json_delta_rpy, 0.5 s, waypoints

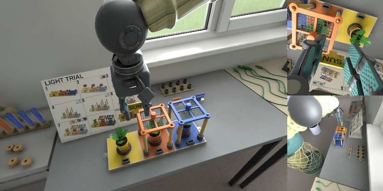R 738 66 222, 12 -7 -99, 46 89 -1, 43. Base. Camera 491 210 517, 61 -44 -66, -64 -77 -8

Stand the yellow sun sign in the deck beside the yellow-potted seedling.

{"arm": {"position": {"x": -30.8, "y": 84.9, "z": -68.2}, "rotation": {"roll": 0.1, "pitch": 0.3, "yaw": -3.1}, "grip": 0.37}, "base": {"forward": -0.1, "left": 0.0, "turn_left": 0.0}}
